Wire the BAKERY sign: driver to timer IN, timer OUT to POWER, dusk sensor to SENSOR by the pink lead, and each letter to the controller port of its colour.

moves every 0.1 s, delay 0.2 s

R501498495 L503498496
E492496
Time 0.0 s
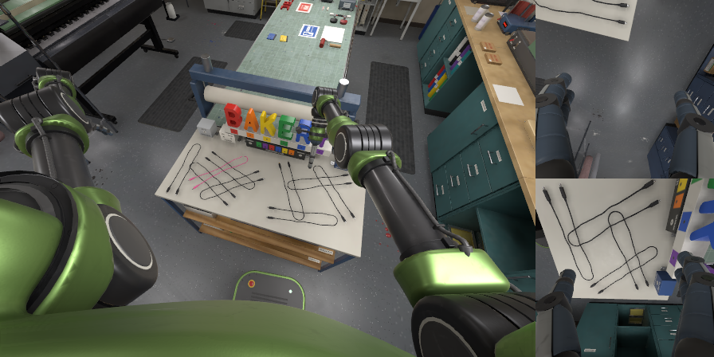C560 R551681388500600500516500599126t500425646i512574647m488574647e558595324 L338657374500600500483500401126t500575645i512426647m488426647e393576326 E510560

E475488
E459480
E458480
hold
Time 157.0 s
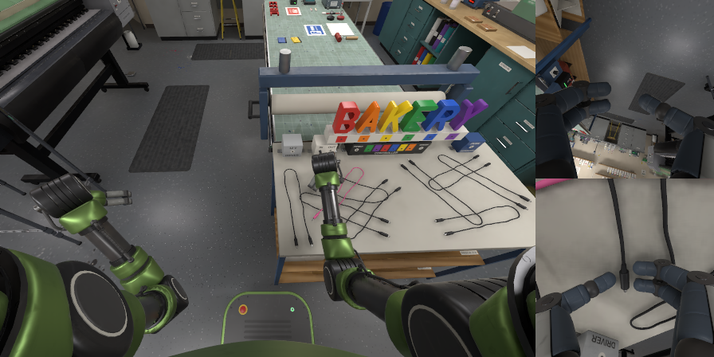C555 R557689374493600505438500421019t500481629i512518630m488517630e557655274 L383649330511587548402519488031t500525630i512476631m488476631e435657259 E500555

R499500500500501499500m500501500
R499501501500502499500
R498502502499503498500
R498503501499503498500
R498503501498503498500
R498504500499503499500
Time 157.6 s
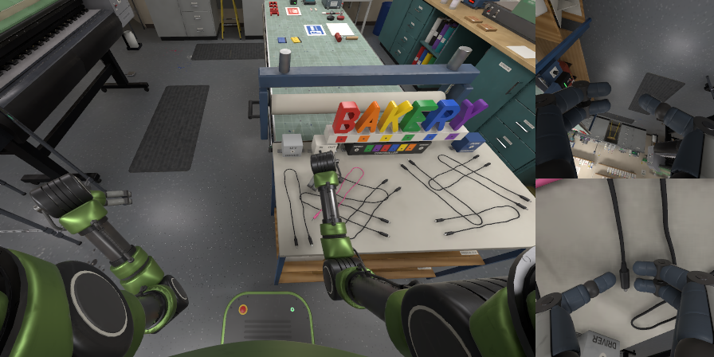C555 R557689374494600505437500422019t500481629i512518630m488518630e557655274 L383649330511587548402519488031t500525630i512476631m488476631e435657259 E500555

R499504499
R500506498
R500507498t500499501
R500508498
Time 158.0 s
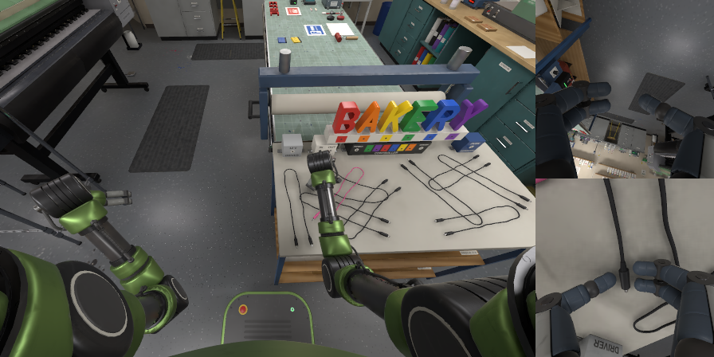C555 R556690375496600504434501424019t500481629i512518630m488518630e556654276 L383649330511587548402519488031t500525630i512476631m488476631e435657259 E500555

Rt500499502i500501501
R500508497
Rt500499503
Rt500498503
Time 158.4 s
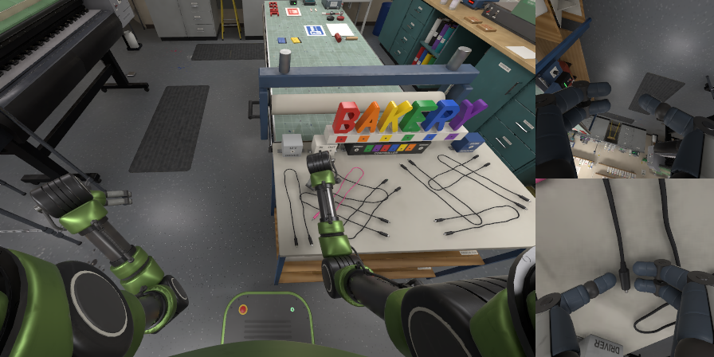C555 R556690375497600505434501425019t500482628i512517630m488518630e556655276 L383649330511587548402519488031t500525630i512476631m488476631e435657260 E500555

hold
Rt500498503i500501502
Rt500498504
Ri500502502
Rt500502502i500497501m500496500
Rt500504501i500496500
Ri500495500m500495500
Rt500504501i500495500m500495500
Rt500503501m500495500
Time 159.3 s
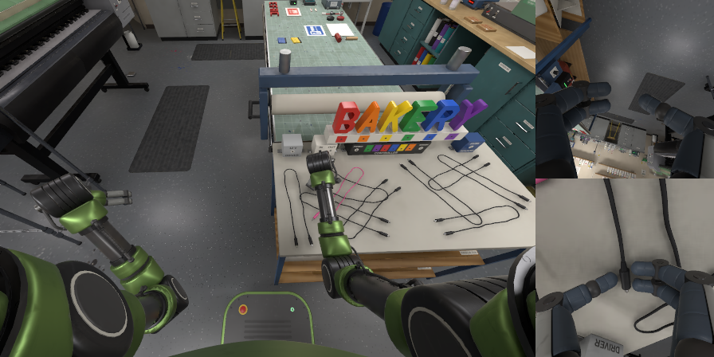C555 R556690375497600505434502425014t500484628i512515630m488515630e556655276 L383649330511587548402519488031t500525630i512476631m488476631e435657260 E500555

Rt500503501i500496501m500495500
Rt500499501i500500501m500499500
Rt500502499i500498499m500498498
Rt500505497i500496498m500496497
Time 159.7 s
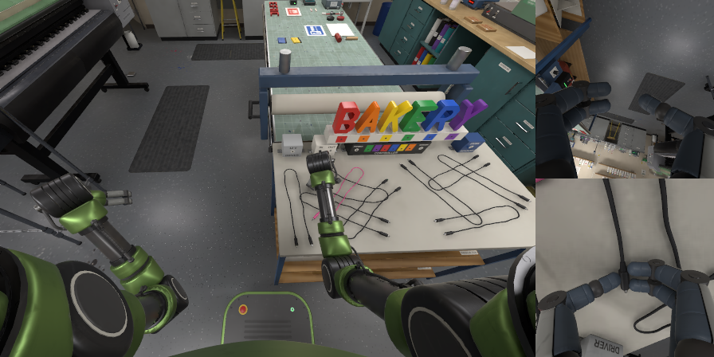C555 R556690375497600505434502425007t500487628i512511630m488511631e556655276 L383649330511587548402519488031t500525630i512476631m488476631e435657260 E500555

Rt500506497m500495497
hold
Rt500505499
R501506498
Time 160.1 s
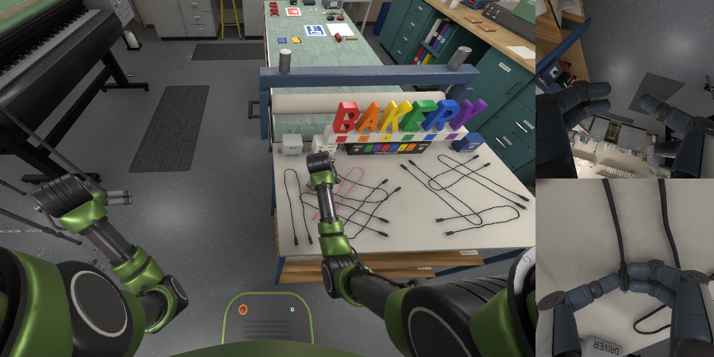C555 R556690375496600505434501425006t500488626i512511628m488511630e556655276 L383649330511587548402519488031t500525630i512476631m488476631e435657259 E500555

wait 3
R501504498
R501502499
R501499499
R501497500
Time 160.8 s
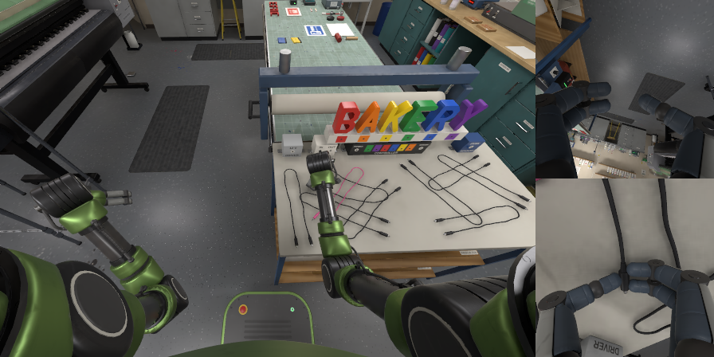C555 R556690375496600504434501425006t500488627i512511629m488511630e556655276 L383649330511587548402519488031t500525630i512476631m488476631e435657260 E500555

R501495500
R501494500
Rt500506497i500495498m500494497
hold
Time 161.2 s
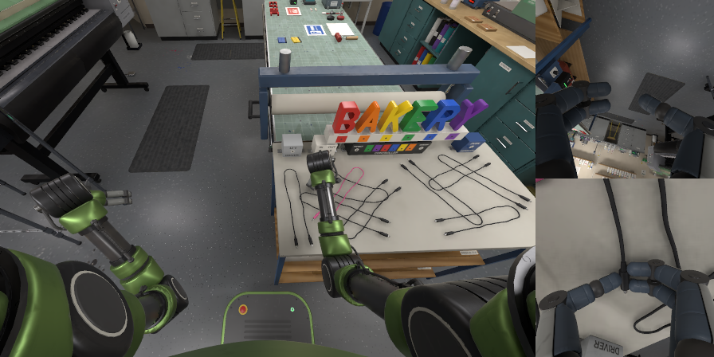C555 R556690375496600504434500425006t500488628i512511630m488511630e556654276 L383649330511587548402519488031t500525630i512476631m488476631e435657259 E500555

hold
R500499499t500503499i500497499m500497499
hold
hold
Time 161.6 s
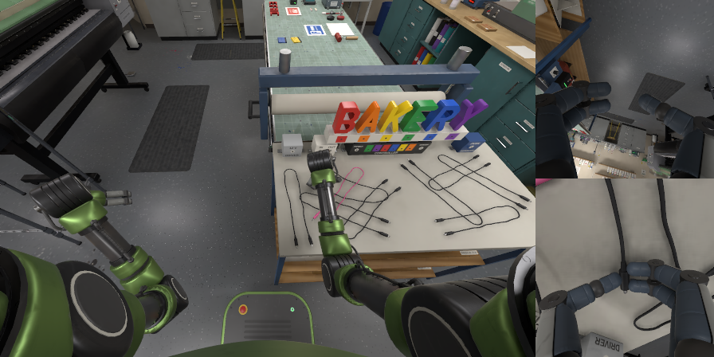C555 R556689375496600504434500425006t500488628i512511630m488511630e556654276 L383649330511587548402519488031t500525630i512476631m488476631e435657259 E500555

R501497499t500504498i500496498m500496498
R501496499
R501494499
R500494499
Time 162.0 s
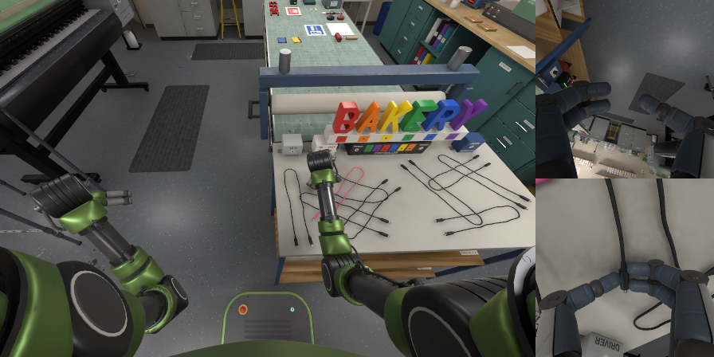C555 R556689375496600504434500425007t500487628i512511630m488511630e556654276 L383649330511587548402519488031t500525630i512476631m488476631e435657259 E500555

R500495499
hold
hold
hold
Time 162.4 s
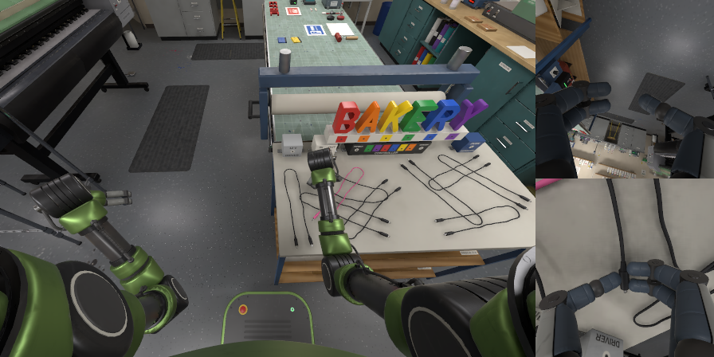C555 R556687375496600504434500425006t500487628i512511630m488511630e556654276 L383649330511587548402519488031t500525630i512476631m488476631e435657259 E500555

R501496499
R501493499
R501488499
R500484499
R497477501499504501500
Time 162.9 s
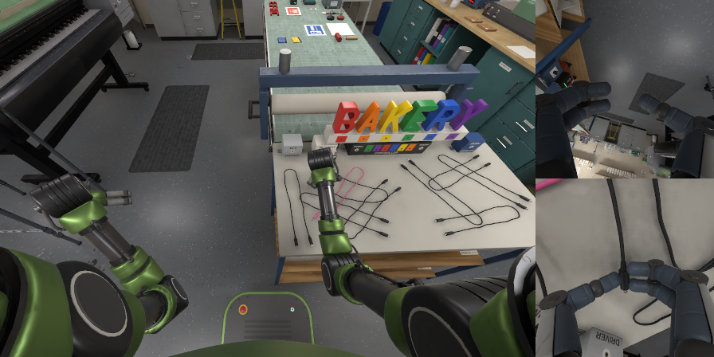C555 R556686375496600504434500425006t500487628i512511630m488511630e556654277 L383649330511587548402519488031t500525630i512476631m488476631e435657259 E500555

R493473504499509501500
R482473511497519503500
R471478518496528504500
R462487525495535505500
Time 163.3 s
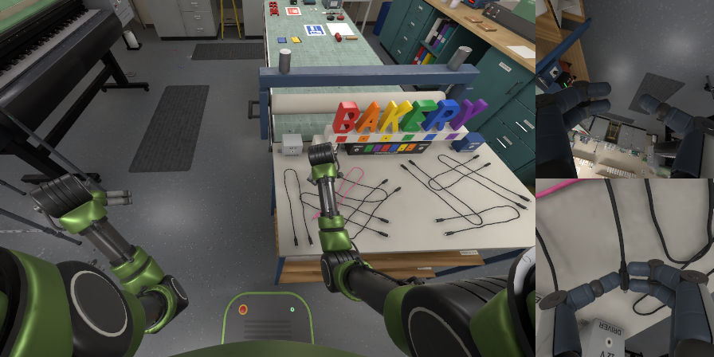C555 R555680375496600504432500427006t500487628i512511630m488511630e555653279 L383649330511587548402519488031t500525630i512476631m488476631e435657259 E500555

R457495531495539506500
R457506536495540506500
R460513540495538505500t500505497
R470518537496530504500t500506497i500495498m500495498
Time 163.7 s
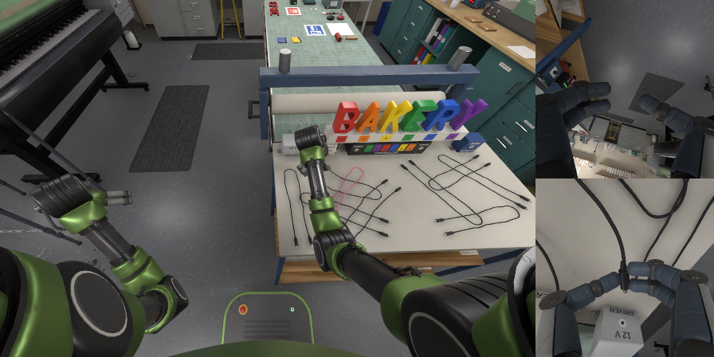C555 R545675382491600501412493453006t500487628i512511630m488511630e550646293 L383649330511587548402519488031t500525630i512476631m488476631e435657259 E500555

R481517530498520503500
R491513519499511502500t500507496i500494497m500494497
hold
Rt500506498i500495498m500495498
